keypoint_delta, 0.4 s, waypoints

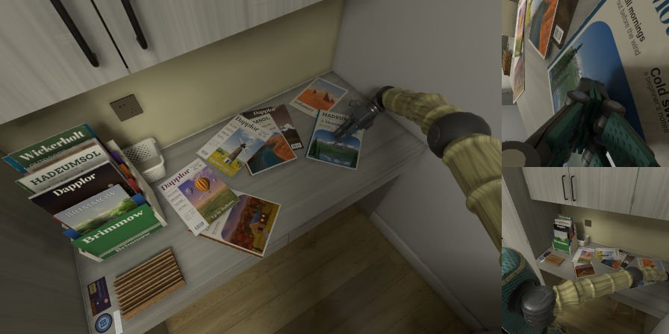R 304 880 729, -77 54 -35, 49 84 23, 0. Base. Camera 909, -6 83 56, 100 7 0

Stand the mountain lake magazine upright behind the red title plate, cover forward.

R500511499 B500500500
